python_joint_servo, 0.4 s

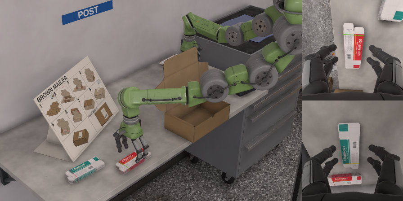R joints 33 35 10 48 143 113 52, 543 -494 55, 0 0 -100, 53 85 0, 80, tips 19 -48 147, 18 48 147, -18 48 147, -18 -49 146. L joints 13 31 28 28 147 105 -75, 619 324 55, 0 0 -100, 88 -47 0, 80, tips 19 48 146, 18 -48 146, -18 -48 147, -18 48 147. Torso joints 825. Base. Camera 188 1714 1161, 21 -83 -51, -97 -25 0
right.servo_j([0.572, 0.610, 0.175, 0.832, 2.494, 1.976, 0.908])
right.gripper.move(0.080)
right.move_thumb(0.019, -0.048, 0.147)
right.move_index(0.018, 0.048, 0.147)
right.move_middle(-0.018, 0.048, 0.147)
right.move_ring(-0.018, -0.049, 0.146)
left.servo_j([0.235, 0.538, 0.490, 0.487, 2.569, 1.831, -1.302])
left.gripper.move(0.080)
left.move_thumb(0.019, 0.048, 0.146)
left.move_index(0.018, -0.048, 0.146)
left.move_middle(-0.018, -0.048, 0.147)
left.move_ring(-0.018, 0.048, 0.147)
torso.move(0.825)
base.move(0.000, 0.000, 0.000)

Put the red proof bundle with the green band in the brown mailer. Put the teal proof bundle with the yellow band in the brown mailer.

right.servo_j([0.579, 0.645, 0.120, 0.793, 2.536, 1.893, 0.943])
right.gripper.move(0.079)
right.move_thumb(0.019, -0.046, 0.147)
right.move_index(0.018, 0.046, 0.147)
right.move_middle(-0.018, 0.045, 0.147)
right.move_ring(-0.018, -0.045, 0.146)
left.servo_j([0.228, 0.560, 0.446, 0.459, 2.600, 1.762, -1.263])
left.gripper.move(0.075)
left.move_thumb(0.019, 0.044, 0.146)
left.move_index(0.018, -0.045, 0.146)
left.move_middle(-0.018, -0.045, 0.147)
left.move_ring(-0.018, 0.045, 0.147)
torso.move(0.823)
